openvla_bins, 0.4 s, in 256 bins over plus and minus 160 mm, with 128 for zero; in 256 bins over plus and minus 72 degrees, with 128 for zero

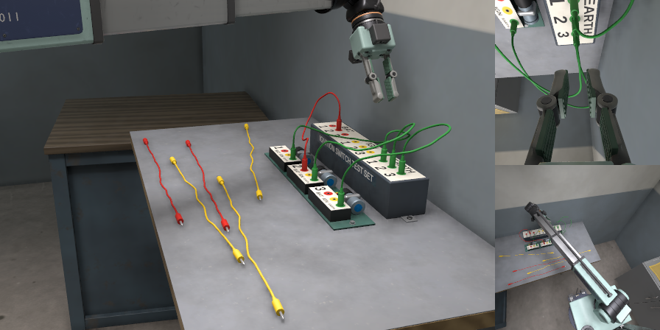R 270 -142 1120, 18 96 -20, 96 -13 24, 19. Base. Camera 478, 0 -94 -35

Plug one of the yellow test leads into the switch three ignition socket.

95 121 73 145 89 124 50 128 128 128
